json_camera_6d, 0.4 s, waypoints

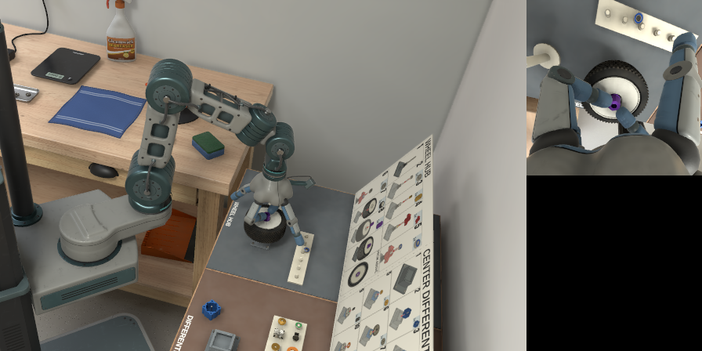R 7 119 1552, -12 77 63, -65 42 -64, 15, tips 0 -17 125, 115 0 146, 0 17 125, -114 0 146. Base. Camera 1143, 12 -77 -63
{"arm": {"position": [0.007, 0.119, 1.552], "rotation": [0.750, 0.488, -0.447, -0.650, 0.416, -0.636], "gripper": 0.015, "thumb": [0.000, -0.017, 0.125], "index": [0.115, 0.000, 0.146], "middle": [0.000, 0.017, 0.125], "ring": [-0.114, 0.000, 0.146]}, "base": [0.000, 0.000, 0.000]}

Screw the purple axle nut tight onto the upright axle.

{"arm": {"position": [0.006, 0.119, 1.553], "rotation": [0.975, -0.026, 0.221, 0.186, 0.640, -0.745], "gripper": 0.022, "thumb": [0.000, -0.020, 0.127], "index": [0.121, 0.000, 0.141], "middle": [0.000, 0.020, 0.127], "ring": [-0.121, 0.000, 0.141]}, "base": [0.000, 0.000, 0.000]}
